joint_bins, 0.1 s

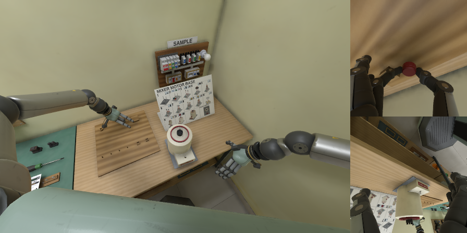R joints 91 73 -123 129 -37 -7 -27, 387 -212 949, 14 45 -88, -95 31 1, 126, tips 0 -91 135, 23 90 136, 0 90 136, -23 90 137. L joints 85 58 -120 76 -39 4 7, 604 450 878, 28 -10 -96, 26 97 -2, 24, tips 0 23 144, 23 -84 142, 0 -19 146, -23 -85 142. Torso joints 849. Base. Head 7 51. Camera 131 9 1570, 62 7 -78, 11 -99 0

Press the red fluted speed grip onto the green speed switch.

128 128 128 128 128 128 128 255 128 128 128 128 128 128 128 128 128 128 128 128 129 128 128 128 127 128 128 19 128 128 128 128 129 129 128 128 128 128 128 128 128 128 128 128 128 128
